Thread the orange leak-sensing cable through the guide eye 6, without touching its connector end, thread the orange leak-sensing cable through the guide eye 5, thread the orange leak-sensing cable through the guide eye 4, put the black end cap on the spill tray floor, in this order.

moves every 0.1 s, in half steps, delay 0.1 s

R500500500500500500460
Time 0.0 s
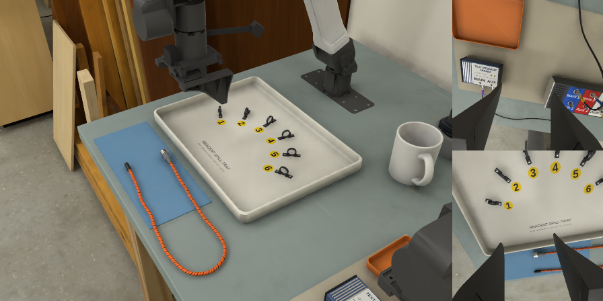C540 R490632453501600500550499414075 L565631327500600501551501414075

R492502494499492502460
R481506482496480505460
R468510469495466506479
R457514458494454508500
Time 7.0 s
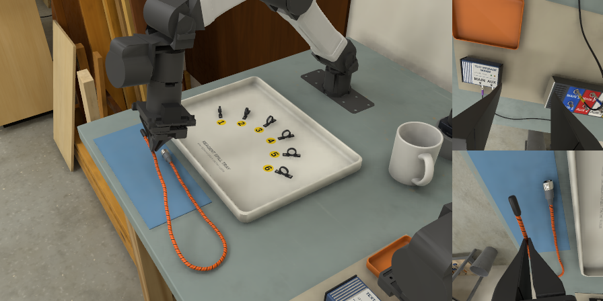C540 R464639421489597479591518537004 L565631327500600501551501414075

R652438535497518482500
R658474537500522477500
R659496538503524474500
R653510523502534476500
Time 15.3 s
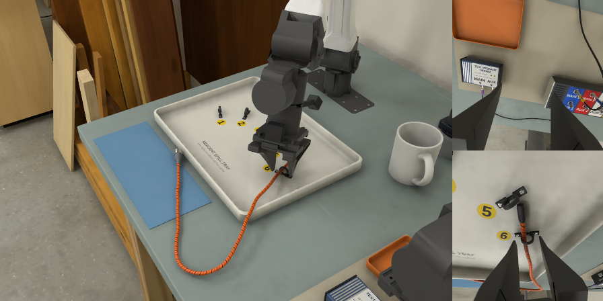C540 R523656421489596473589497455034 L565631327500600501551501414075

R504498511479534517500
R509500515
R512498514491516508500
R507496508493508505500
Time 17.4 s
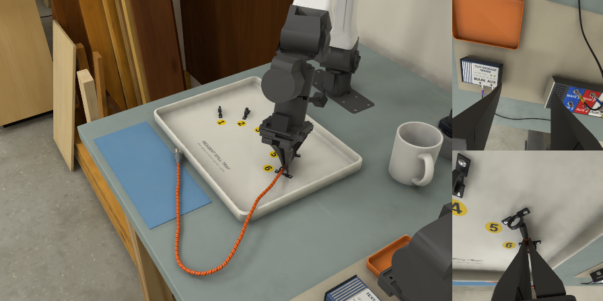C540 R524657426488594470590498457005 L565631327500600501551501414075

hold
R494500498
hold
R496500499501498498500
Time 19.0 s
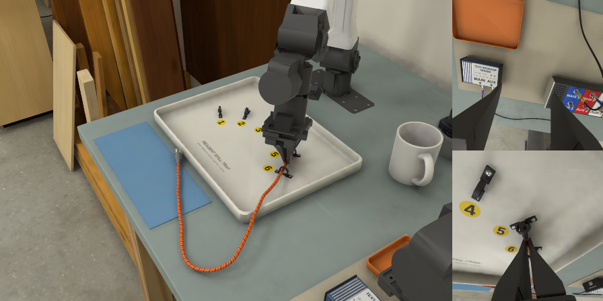C540 R525657430492596474593498464005 L565631327500600501551501414075

R506484518503494497500
R501486508
hold
hold
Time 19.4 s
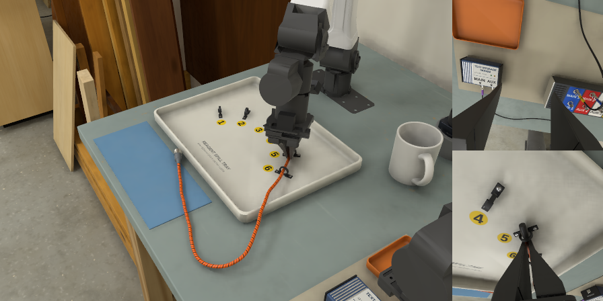C540 R527657433495597478594498466005 L565631327500600501551501414075

hold
hold
hold
hold
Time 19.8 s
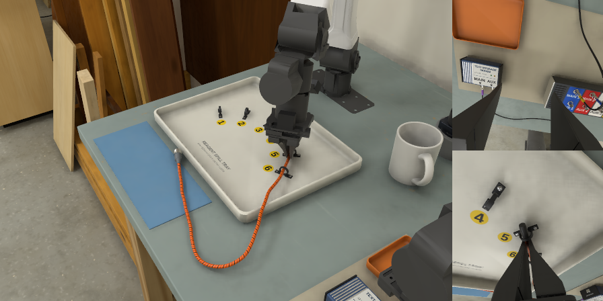C540 R527656433495597478594498467005 L565631327500600501551501414075

hold
hold
hold
hold
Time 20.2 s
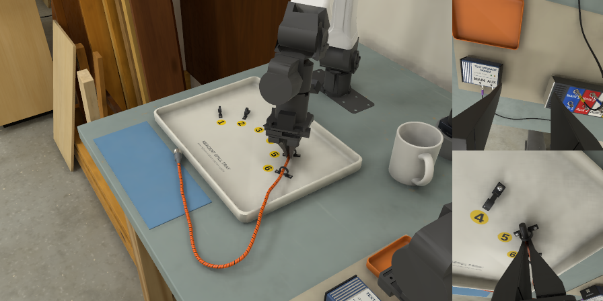C540 R527656433495597478594498467005 L565631327500600501551501414075

hold
R497488500497500500529
hold
hold
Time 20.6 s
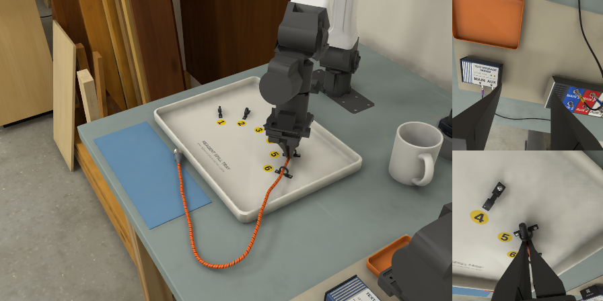C540 R527656433495597478594498467014 L565631327500600501551501414075

hold
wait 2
R498492499489504504500
R500494500479510507500
R505494507471516510500
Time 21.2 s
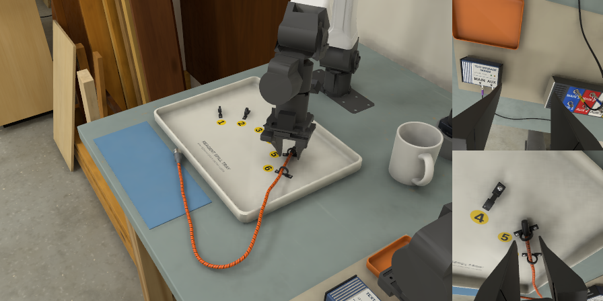C540 R527656433494597478594498467034 L565631327500600501551501414075

R509494515464520512500
R505496519462522516500
R501498518459524519500
R496502515465522518500
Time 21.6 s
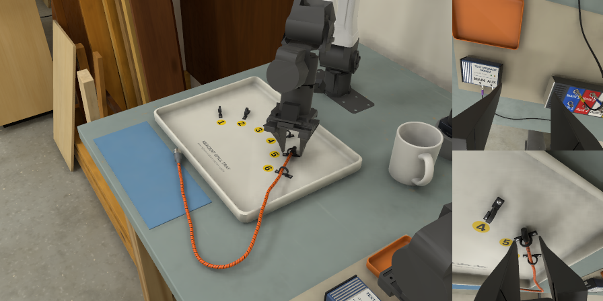C540 R529656436490595469593498463034 L565631327500600501551501414075

R496504512470518515500
R494504508480514512500
R493502505488510508500
hold
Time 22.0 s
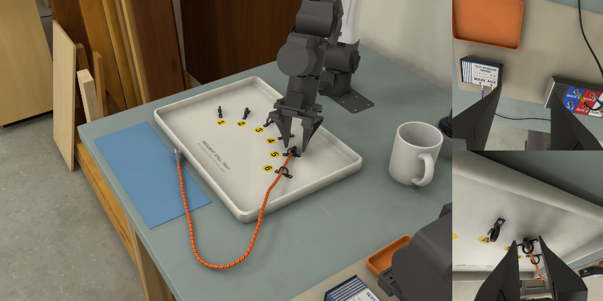C540 R530657439482590459590498457034 L565631327500600501551501414075

hold
R494498501497504503466
hold
hold
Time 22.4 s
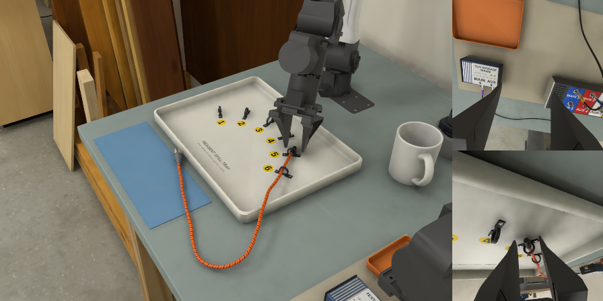C540 R530657439480588457590499456028 L565631327500600501551501414075

hold
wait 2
R503502515500502500500
R509504527504502498500
R516504538505500497500
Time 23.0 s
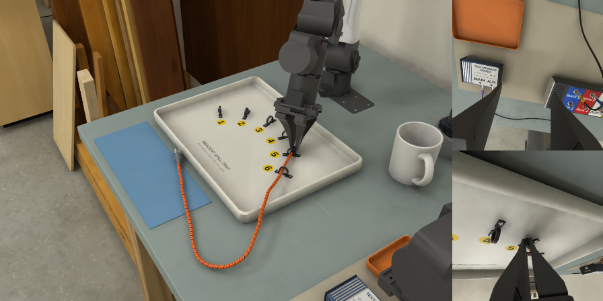C540 R530657439480588458590499456008 L565631327500600501551501414075

R522504549508500493500
R527506555
R531506558511498493500
R527506553
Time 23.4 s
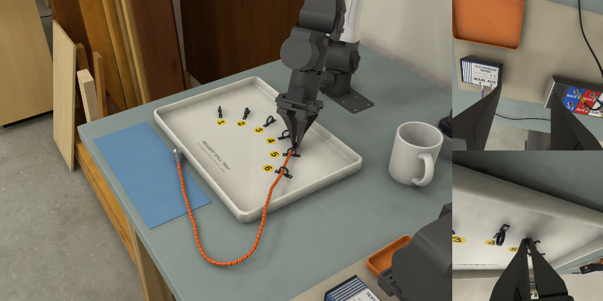C540 R531657443481589458589498455008 L565631327500600501551501414075

R523506544
R517506534507498495500
R511506524
hold
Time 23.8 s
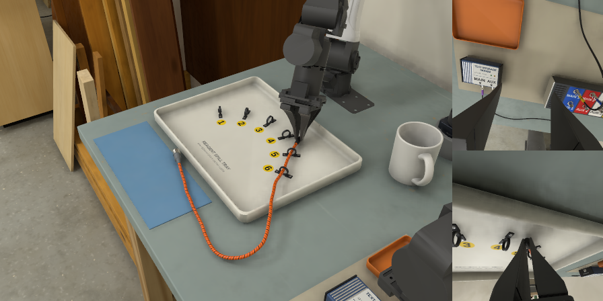C540 R533657447481590459590499456008 L565631327500600501551501414075

R509506515
hold
hold
R507506513503498497511
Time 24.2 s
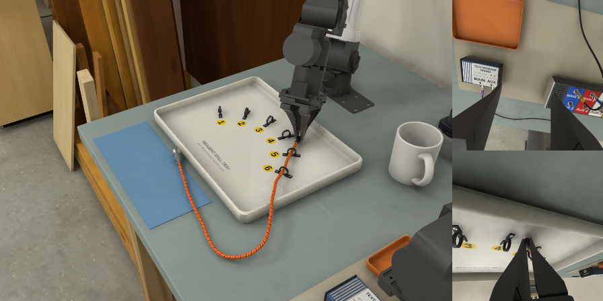C540 R533657447482590460590498456008 L565631327500600501551501414075

hold
hold
hold
hold
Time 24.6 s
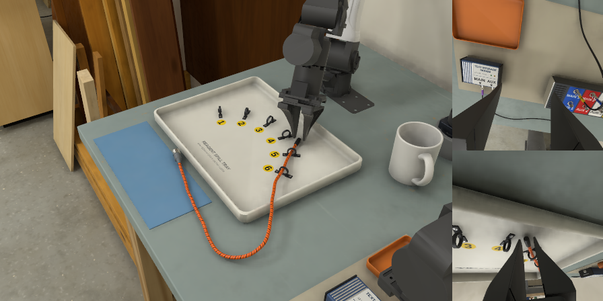C540 R533657447482590460590498456019 L565631327500600501551501414075

hold
R496502492508502496500
R488500473512504494500
R481502459519504492500
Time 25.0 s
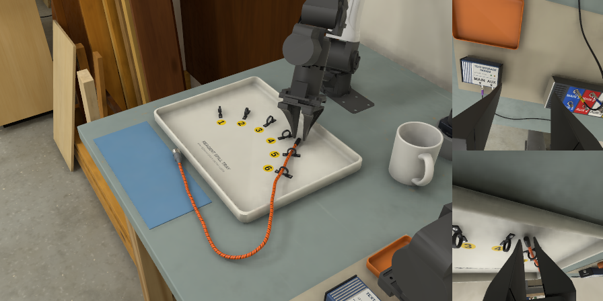C540 R534657447483591461590498456019 L565631327500600501551501414075

R476500447520504491500
R476496450
R483496466
R493496484
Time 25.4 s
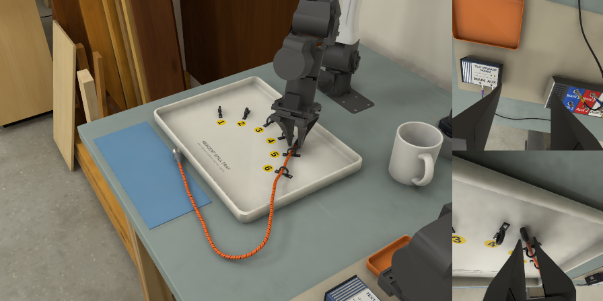C540 R530657441485593467589498455019 L565631327500600501551501414075

hold
hold
R500498497503502500481
hold
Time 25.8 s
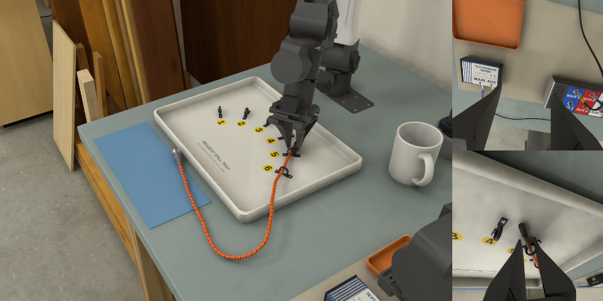C540 R530657440486594469589498455018 L565631327500600501551501414075

hold
hold
hold
hold
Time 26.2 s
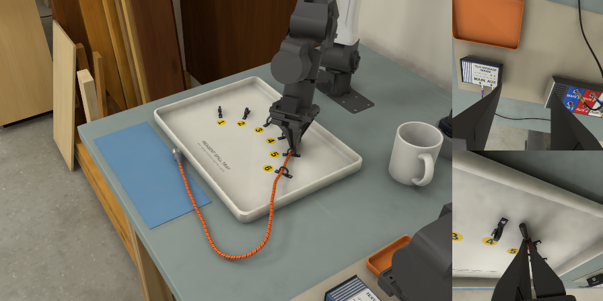C540 R530657440486594469589498455005 L565631327500600501551501414075

hold
hold
hold
hold
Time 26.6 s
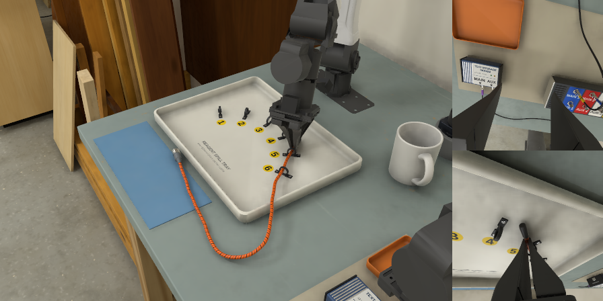C540 R530657440486594469589498455005 L565631327500600501551501414075

hold
hold
hold
R497496497501490498500
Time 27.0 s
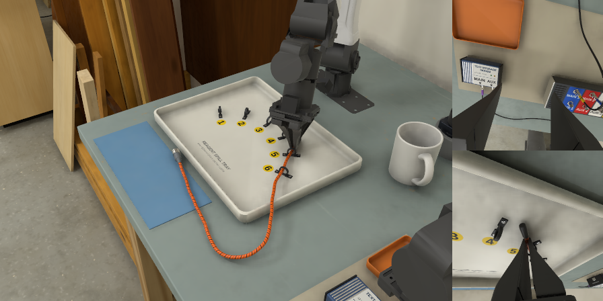C540 R530657440486594469589498455005 L565631327500600501551501414075

R494496498500480497500
R493494499500468497500
R493494499498456496500
R491492498498450496500
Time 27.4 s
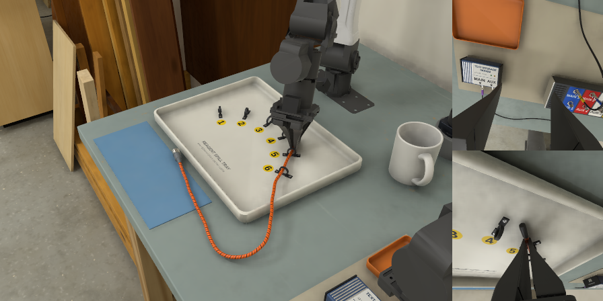C540 R530657440488594468591498460005 L565631327500600501551501414075

R491492498498448496500
R493492497498446496500
R493492497497444497500
R494492498497444497500
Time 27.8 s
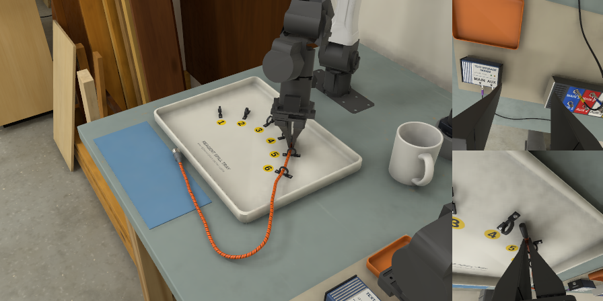C540 R528657441495594466597497477005 L565631327500600501551501414075

R493492499497446497500
R494492498497452497500
R493494497498460499500
R493496497498472499500
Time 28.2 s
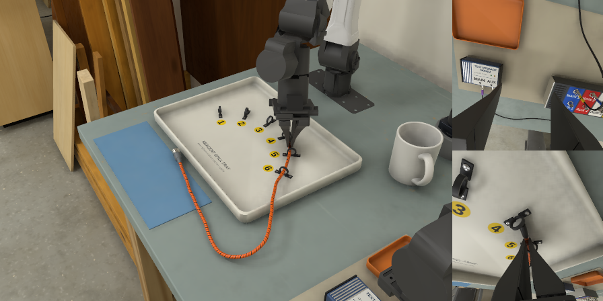C540 R528656441503594465600497499005 L565631327500600501551501414075

R493496497498484499500
hold
R495496496
hold
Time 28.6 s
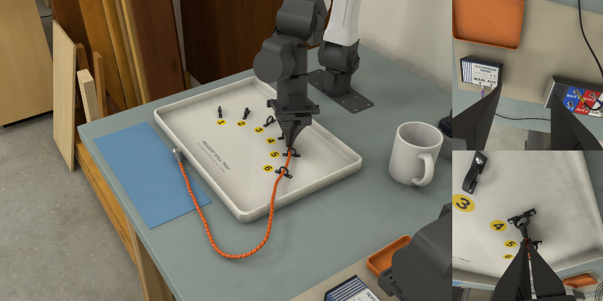C540 R527656441505593465600497505005 L565631327500600501551501414075

hold
R506498505501496498500
R514498511
R513498518
R510498526503496500500
R500494528506496502500
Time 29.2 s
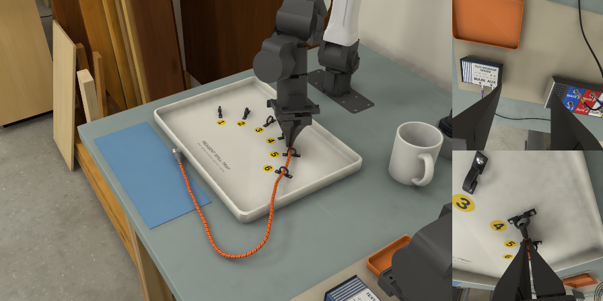C540 R528656441505593464600497506005 L565631327500600501551501414075

R495490532510494503500
R492496539516492503500
R492500545522490502500
R490500541520490501500
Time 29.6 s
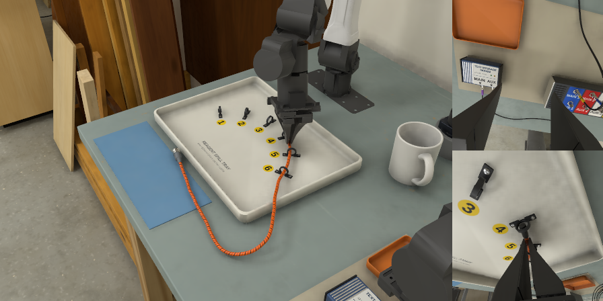C540 R528656444505595468600497508005 L565631327500600501551501414075

R492500532
R489498520
R490498510
R491498505504498501500
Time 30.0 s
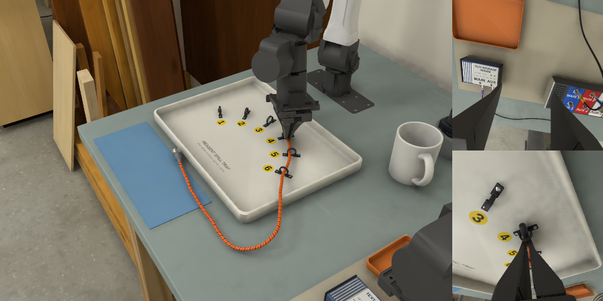C540 R527656447506596473599497510005 L565631327500600501551501414075

hold
hold
R492496501502500501529
hold
hold
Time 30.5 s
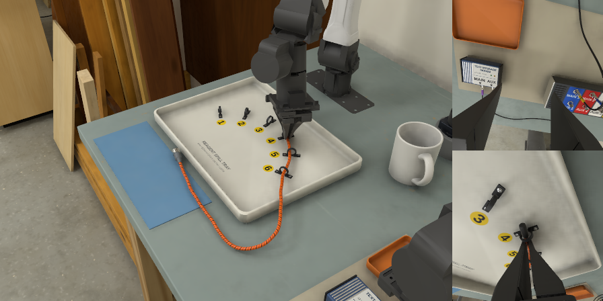C540 R527656448506596473599496511025 L565631327500600501551501414075

hold
hold
hold
R493496505493502502500
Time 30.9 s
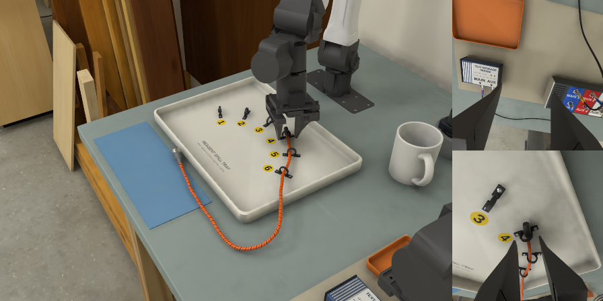C540 R527656448506596473599496511034 L565631327500600501551501414075

R495496506483502502500
R497496510473504502500
R502496514465504502500
R505500519458506502500
R502504522455508502500
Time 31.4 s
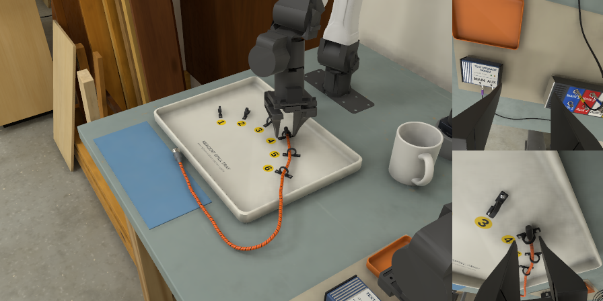C540 R527656450505595468600497508034 L565631327500600501551501414075

R502506522466510501500
R502506520477508500500
R501502508
R500500500493500499500
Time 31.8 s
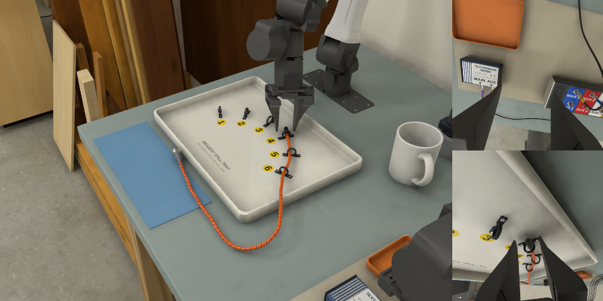C540 R527657455502589455600498502034 L565631327500600501551501414075

hold
hold
R501500498496498502466
hold
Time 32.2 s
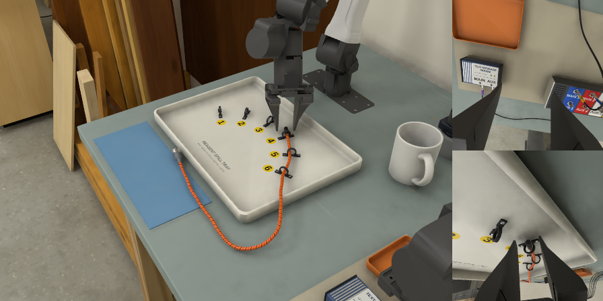C540 R527657455503588453600498501034 L565631327500600501551501414075

hold
hold
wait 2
R507504513498496499500
R513506528498494496500
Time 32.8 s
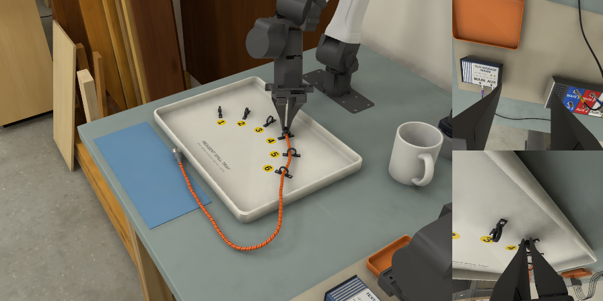C540 R527657455503588453600498501008 L565631327500600501551501414075

R513504544498492493500
R516504559496492492500
R518502571
R518502573496488492500
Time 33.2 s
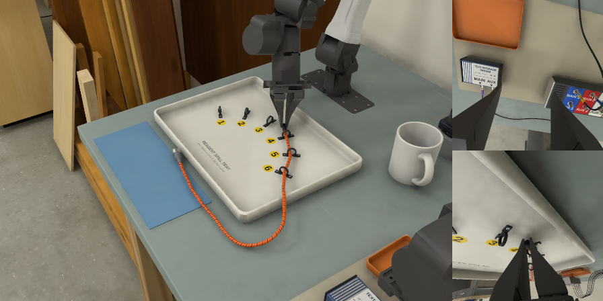C540 R527657459503588452600497501008 L565631327500600501551501414075

R509496569495482493500
R497492562495476496500
R490496551496472499500
R484500539497472503500
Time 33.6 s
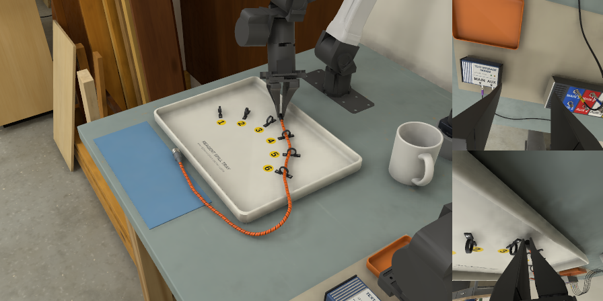C540 R526657468506587450600495503008 L565631327500600501551501414075

R481498523499478504500
R483498512499486504500
hold
R489496504500498503500
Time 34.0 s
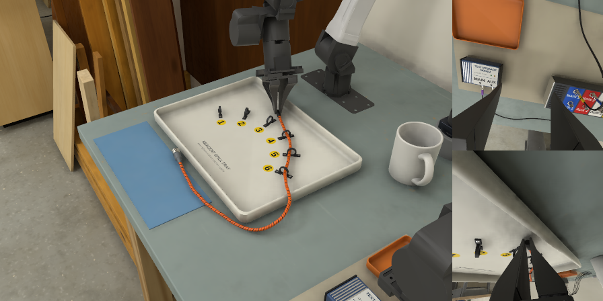C540 R525657471510586450599496512008 L565631327500600501551501414075

hold
hold
R492496504500500503510
hold
hold
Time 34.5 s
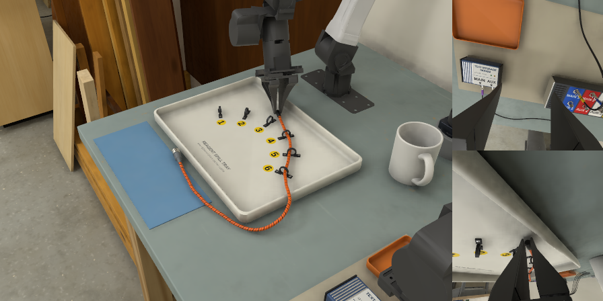C540 R525657471510586450599495512018 L565631327500600501551501414075

hold
hold
hold
R499474502502500501500
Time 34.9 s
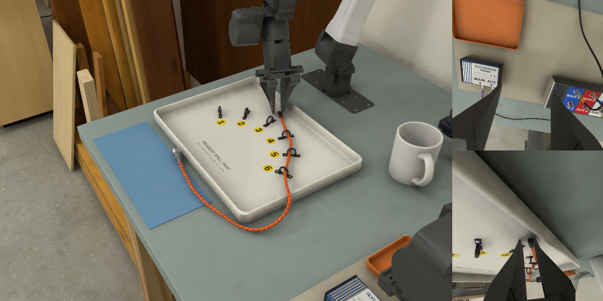C540 R525657471510586450599495512018 L565631327500600501551501414075

R506452502503500497500
R503424505501498498500
R494398508
R485390516500496500500
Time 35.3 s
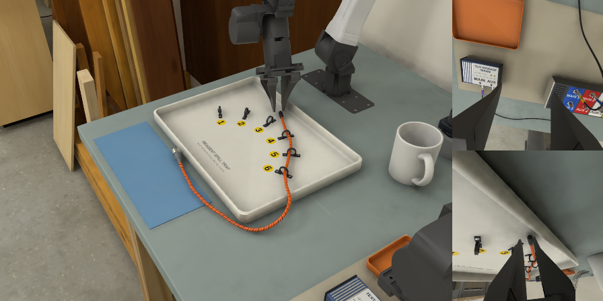C540 R525655471511586450599494512018 L565631327500600501551501414075

R477394525500494497500
R470402535
R466412539
R464426538502496491500
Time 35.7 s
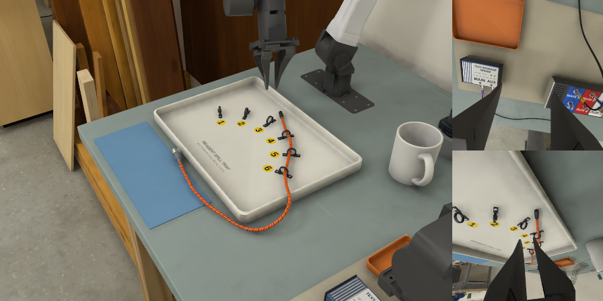C540 R520639473508586450599498512018 L565631327500600501551501414075

R467440532501498496500
R477456522
hold
hold
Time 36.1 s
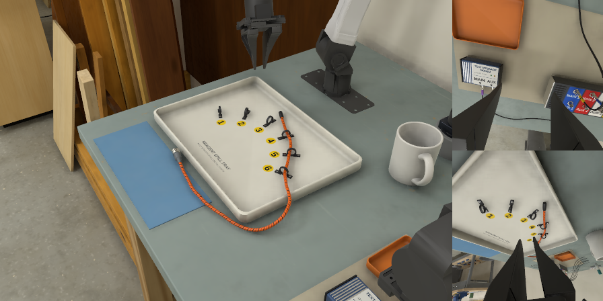C540 R514631477508586450599497512018 L565631327500600501551501414075

hold
hold
hold
hold
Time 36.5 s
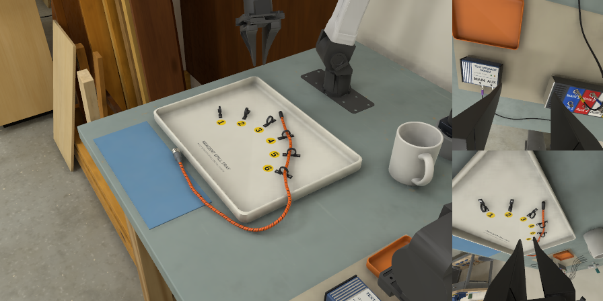C540 R515630478510586450599496512018 L565631327500600501551501414075

R493494502500500500500
hold
hold
hold
